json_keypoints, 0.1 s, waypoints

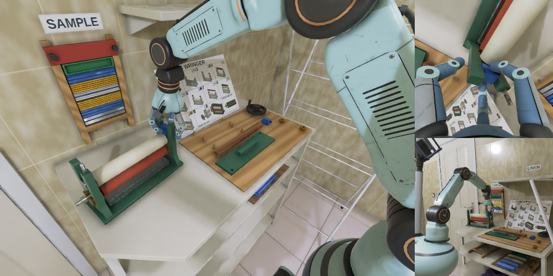R 582 93 154, 16 3 -99, 97 17 16, 47, tips 0 -47 146, 22 9 147, -22 9 147. Base. Camera 102 371 524, 57 -56 -60, -68 -73 3
{"arm": {"points": [563.4, 89.5, 272.0, 549.9, 86.8, 148.2, 614.9, 98.5, 159.0], "thumb": [0.0, -47.4, 146.3], "index": [21.6, 9.4, 146.9], "middle": [-21.7, 9.0, 146.6]}, "base": [0.0, 0.0, 0.000]}

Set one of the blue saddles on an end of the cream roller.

{"arm": {"points": [563.6, 89.6, 271.9, 543.5, 85.7, 147.1, 621.4, 99.7, 159.9], "thumb": [0.0, -54.4, 146.3], "index": [29.6, 14.4, 146.9], "middle": [-28.7, 14.0, 146.6]}}
